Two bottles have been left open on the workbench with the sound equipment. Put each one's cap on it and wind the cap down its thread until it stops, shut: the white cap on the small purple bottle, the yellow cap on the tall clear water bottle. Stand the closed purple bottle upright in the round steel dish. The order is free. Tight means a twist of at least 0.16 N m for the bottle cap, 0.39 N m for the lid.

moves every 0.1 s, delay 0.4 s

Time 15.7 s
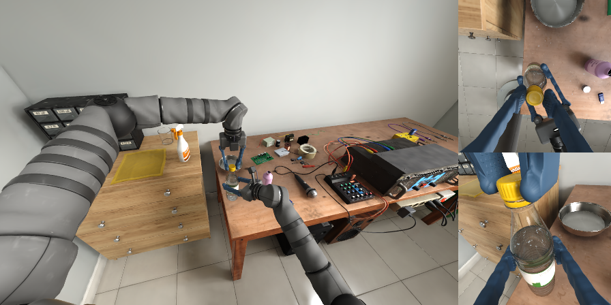C538 R502645372436543563570500571055e577638257 L505617369500600500599500514032e432539330

hold
R506497495500499500500 L500495500500502500500
R513493489 L500488501500501499500
R525485478 L501477500500494499500
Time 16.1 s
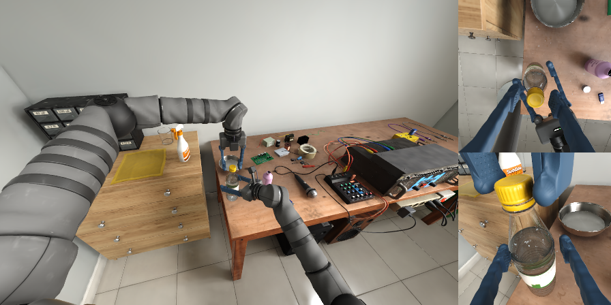C538 R502645372436543563570500571086e577637257 L505617369500600500599500514051e432539330

R536480469500499500500 L502468499500483500506
R549480466 L506467497500470500500
R559485469 L510472495500459500510
R568492475500502500500e546495465 L517487493500452500500
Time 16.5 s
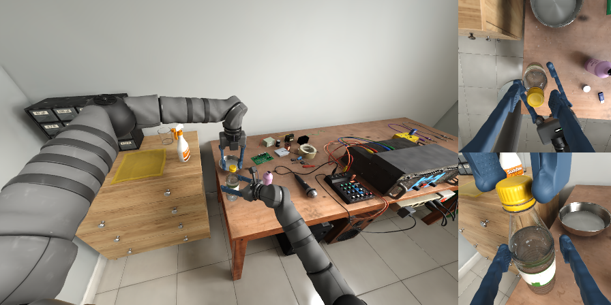C538 R505643369435543563570500572086e581638255 L505614370500600500599500514051e432537330

R572498480501505501500 L522501492500449500506
R575502482502510501500 L525514492500448500500
R576503482502513502500 L525522492499447500503
R577503481503516502500 L525526493500447500500
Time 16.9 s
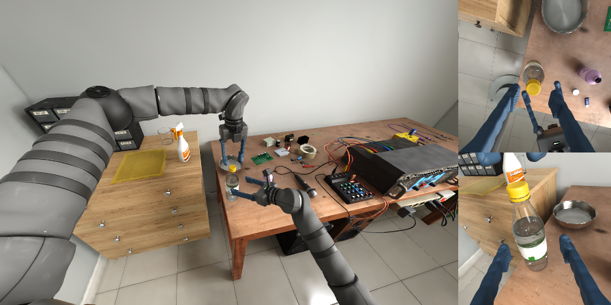C538 R519638361435543563570500572086e595637246 L507606369500600500590499543061e434533329

R576503480503517502500e514499444 L524527494500447500500
R576504479504517502500e509498443 L524528494500447500500
R572504480504516502500e505497448 L524528495500447499504
R556508493503512502500 L524528496500447499500
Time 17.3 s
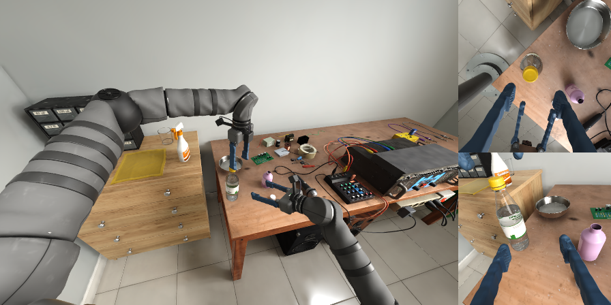C538 R542638355441541570577500564086e605636231 L514609366500600500553500585067e440538331

R535512508 L524528496500447500500
R514513520 L524528497500447500500
R501512522 L525528497500447500504e523529499
R497508516 L525528497501447500500
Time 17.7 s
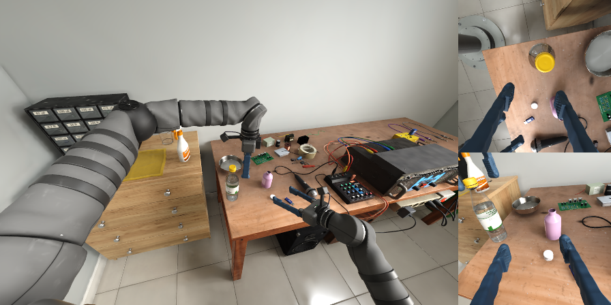C538 R566639349454537580587500550086e607635215 L522618364500600500499500600071e446545332

L525528498501447500503
L526527498501447500500
L526526498500447499500
R499500500 L526526499500447499500
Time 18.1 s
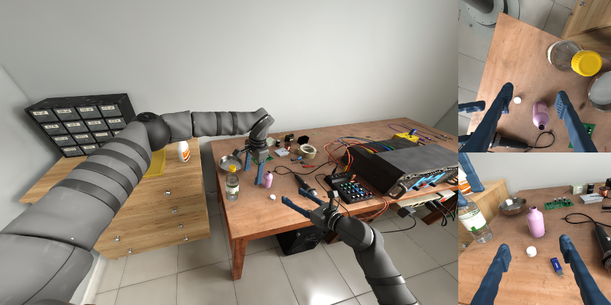C538 R571643354457536583589500546086e606636219 L529627363500600500445500583075e454554332

L527526499500447499500
L527527500501447500500
L527526501501447500500
L526527501501447500500
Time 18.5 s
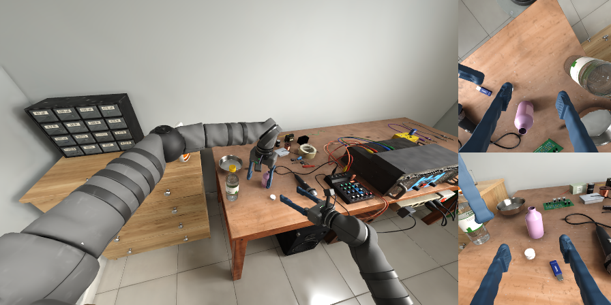C538 R571644355457536583589500546086e606636220 L537635363500600500408500540078e462562330

L525527501500447500500
L523528501500449500500
L520527502500452500500
L514524502501461500500
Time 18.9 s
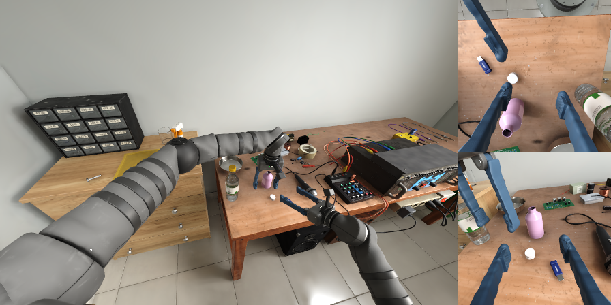C538 R571644355457536583589500546086e606636219 L546643363500600500401500484078e472569327

L509518501501471500500
L504511500501483500500
hold
hold
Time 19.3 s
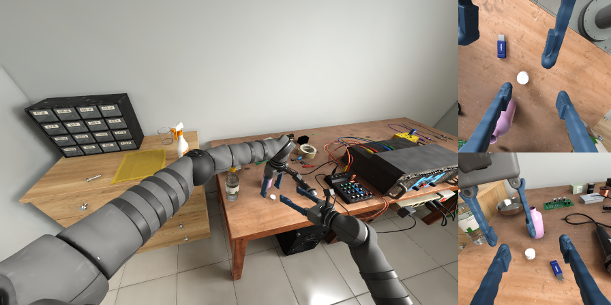C538 R571644355457536583589500546086e606636219 L553652364500600499424500435078e483575321

hold
hold
L502507500
L504515499
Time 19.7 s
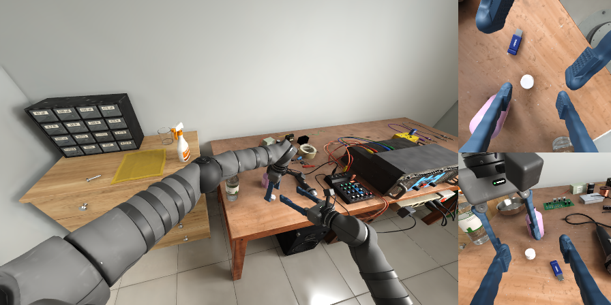C538 R571644355457536583589500546086e606636219 L554655364500600500438500421078e485577320

L504526498
L503532498
L501530499
L501524500
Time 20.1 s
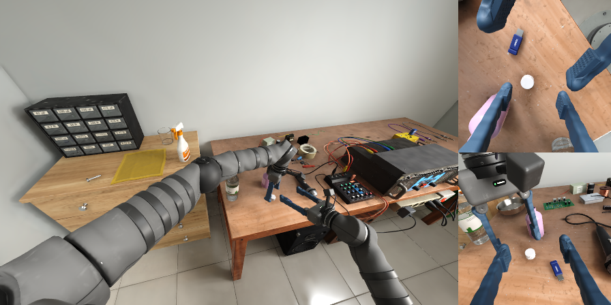C538 R571644355457536583589500546086e606636219 L555656364500600500439500421078e486577319

hold
L500507500
hold
hold
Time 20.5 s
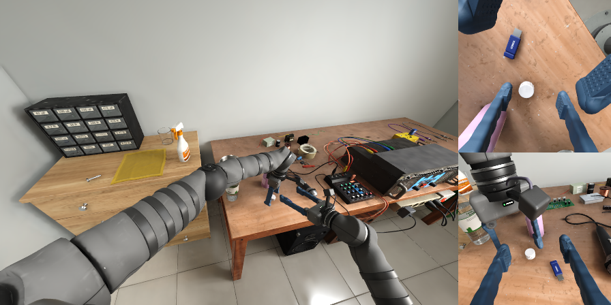C538 R571644355457536583589500546086e606636219 L556665363500600500438500421078e490582315

hold
L500500500500500500460
L500500500500500500460
L500500500500500500460
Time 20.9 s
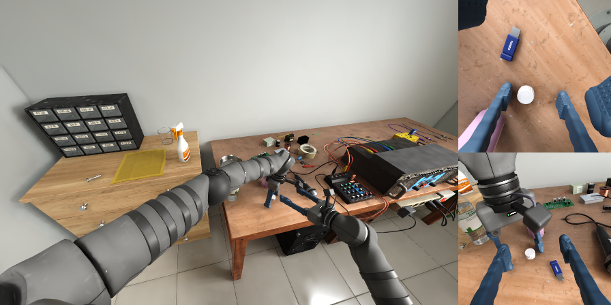C538 R571644355457536583589500546086e606636219 L556668363500600500438500421078e491583315

hold
L501500500500500500460
L501500500500500500460
L500500500500500500462
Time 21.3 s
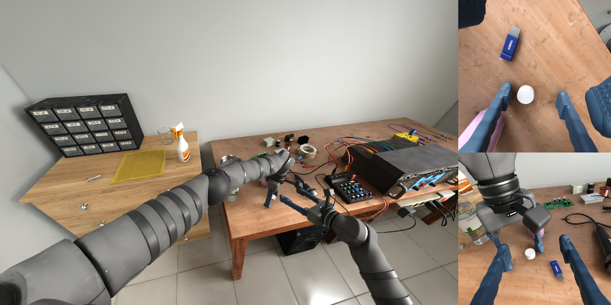C538 R571644355457536583589500546086e606636219 L555668363500600500438500421078e490583315

hold
hold
hold
hold
